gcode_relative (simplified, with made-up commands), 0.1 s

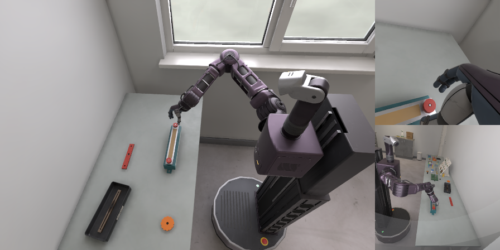R 511 -237 127, 10 25 -96, 70 -70 -11, 50, tips 12 8 105, 20 71 105, 5 71 105, -9 34 55, -18 33 50. Base. Camera 340 433 942, 10 -61 -78, -99 -10 -4

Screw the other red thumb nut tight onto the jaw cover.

G91 G1 X-1.7 Y4.9 Z6.4 A3.3 B-1.8 C2.0 S50.5
